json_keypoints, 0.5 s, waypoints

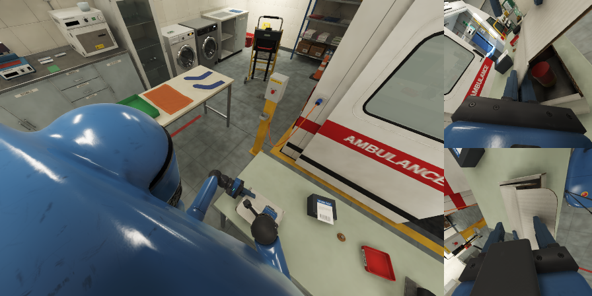R 329 1 218, 47 1 -88, -88 -3 -47, 63. L 392 98 138, 25 -94 -24, -63 3 -78, 9. Base. Camera 86 48 920, 46 39 -80, 65 -76 0
{"right": {"points": [272.5, -0.4, 324.0, 365.9, 2.4, 238.0, 292.6, 0.2, 198.7]}, "left": {"points": [361.6, 210.1, 167.6, 382.5, 98.2, 127.0, 400.9, 97.2, 150.0]}, "base": [0.0, 0.0, 0.000]}

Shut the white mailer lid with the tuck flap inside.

{"right": {"points": [298.8, -0.2, 265.9, 392.0, 2.5, 179.6, 318.3, 0.1, 140.4]}, "left": {"points": [362.4, 211.2, 167.7, 384.0, 98.7, 129.5, 401.3, 98.1, 150.9]}, "base": [-0.1, 0.0, 0.000]}
